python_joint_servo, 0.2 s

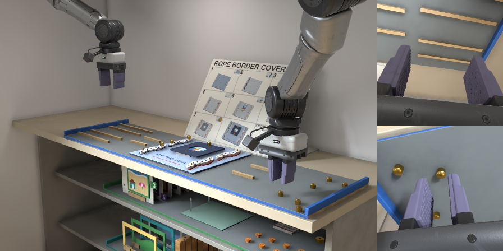R joints -22 62 -48 108 21 -48 55, 119 -376 57, 0 0 -100, -2 100 0, 22. L joints -4 77 -63 135 26 -61 72, 151 339 197, 0 0 -100, -2 100 0, 67. Torso joints 685. Base. Camera -747 -977 415, 67 71 -22, 72 -69 0
right.servo_j([-0.376, 1.075, -0.844, 1.890, 0.372, -0.833, 0.962])
right.gripper.move(0.022)
left.servo_j([-0.066, 1.340, -1.098, 2.350, 0.449, -1.072, 1.250])
left.gripper.move(0.067)
torso.move(0.685)
base.move(0.000, 0.000, 0.000)

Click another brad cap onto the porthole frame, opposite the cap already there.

right.servo_j([-0.354, 1.024, -0.857, 1.810, 0.372, -0.807, 0.930])
